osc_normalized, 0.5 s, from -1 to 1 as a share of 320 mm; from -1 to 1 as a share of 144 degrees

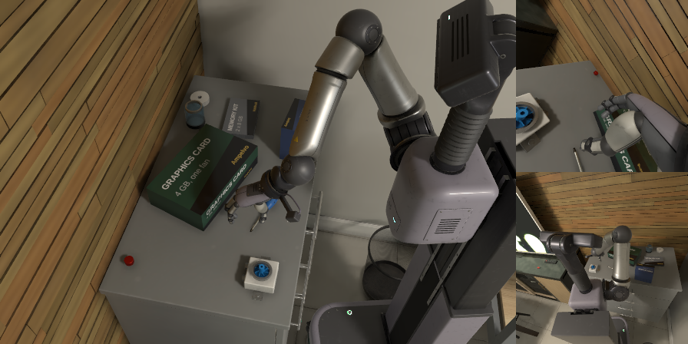R 448 -26 118, 4 -2 -100, 99 -11 4, 52, tips 13 7 105, 20 74 106, 6 68 105, -8 34 52. Base. Camera 464 620 1048, -4 -64 -76, -100 5 1

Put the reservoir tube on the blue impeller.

[0.132, -0.408, 0.003, 0.003, 0.002, 0.022, -0.70, 0.000, -0.003, 0.000, 0.000, 0.000, 0.000, 0.000, 0.011, 0.000, 0.000, 0.000, 0.003, 0.000, 0.000, 0.000]
